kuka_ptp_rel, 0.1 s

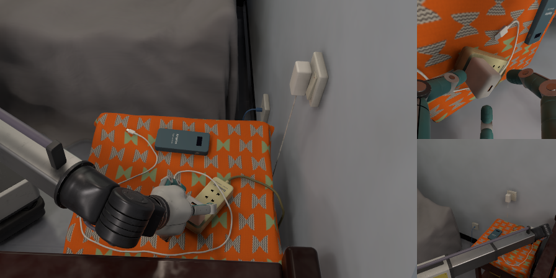R joints -12 212 227 44 -89 -88, 877 353 642, -13 68 -72, -12 71 69, 62, tips 0 -39 146, 34 19 146, -34 20 147. Torso joints 340. Camera 1221 9 1382, -45 50 -74, 69 72 6

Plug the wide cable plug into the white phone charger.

PTP_REL {A1 0.00, A2 0.1, A3 0.1, A4 -0.06, A5 -0.01, A6 0.00}
GRIP(61.7)
SET_torso({t1 10.0})
